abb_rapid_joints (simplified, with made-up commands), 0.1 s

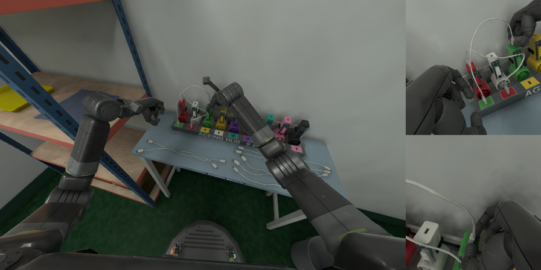R joints 57 6 -40 74 19 -69 66, 665 2 147, 19 47 -86, 96 -29 5, 6, tips 19 33 107, 18 61 108, 6 46 63, -11 43 55, -22 42 51. L joints 32 34 -9 114 51 -79 19, 516 208 188, 16 -34 -93, -95 21 -25, 12, tips 18 -28 106, 18 -66 108, 7 -43 75, -10 -40 66, -21 -39 60. Torso joints 292. Base. Camera 92 6 580, 65 4 -76, 5 -100 0
T_ROB_R: MoveAbsJ [57.2,5.8,-39.8,73.7,19.2,-68.9,65.6], v10, fine, tool0;
T_ROB_R: g_MoveTo 5.7;
T_ROB_R: Set_thumb [19.4,32.5,106.5];
T_ROB_R: Set_index [18.3,60.8,107.7];
T_ROB_R: Set_middle [6.4,45.6,62.6];
T_ROB_R: Set_ring [-10.6,43.3,55.4];
T_ROB_R: Set_little [-21.9,41.7,50.7];
T_ROB_L: MoveAbsJ [32.4,34.2,-9.0,113.9,50.6,-78.6,19.3], v10, fine, tool0;
T_ROB_L: g_MoveTo 12.2;
T_ROB_L: Set_thumb [17.7,-27.5,106.3];
T_ROB_L: Set_index [17.6,-66.3,108.0];
T_ROB_L: Set_middle [6.5,-43.1,74.6];
T_ROB_L: Set_ring [-9.5,-40.3,65.6];
T_ROB_L: Set_little [-21.2,-39.0,59.5];
Set_torso [292.3];
Set_base [0.0,0.0,0.0];

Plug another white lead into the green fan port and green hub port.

T_ROB_R: MoveAbsJ [59.8,5.3,-39.4,71.7,22.9,-70.9,62.0], v150, fine, tool0;
T_ROB_R: g_MoveTo 5.8;
T_ROB_R: Set_thumb [18.4,32.6,106.4];
T_ROB_R: Set_index [18.3,61.6,107.7];
T_ROB_R: Set_middle [6.4,44.6,68.1];
T_ROB_R: Set_ring [-10.6,41.8,59.4];
T_ROB_R: Set_little [-21.4,40.2,54.2];
T_ROB_L: MoveAbsJ [32.4,34.2,-9.0,114.0,50.6,-78.6,19.3], v10, fine, tool0;
T_ROB_L: g_MoveTo 11.8;
T_ROB_L: Set_thumb [17.7,-27.3,106.3];
T_ROB_L: Set_ring [-9.5,-40.3,65.7];
T_ROB_L: Set_little [-21.2,-39.0,59.7];
Set_base [-0.2,0.0,0.0];
